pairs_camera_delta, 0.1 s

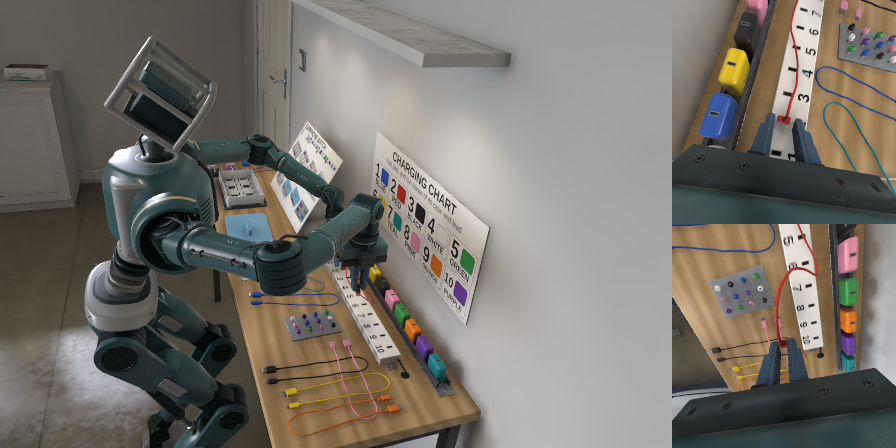R 54 148 1250, -7 87 48, 95 -9 30, 11. L 20 117 1571, 14 98 -10, -95 11 -31, 26. Base. Camera 910, 6 -87 -49

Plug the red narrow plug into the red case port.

R: position x=-2 y=-6 z=+13 rotation rx=+0.4 ry=+0.1 rz=-0.2 grip=-11 | L: position x=-3 y=-15 z=-2 rotation rx=+0.4 ry=+0.1 rz=-0.2 | base forward=+0 left=+0 turn_left=+0.0
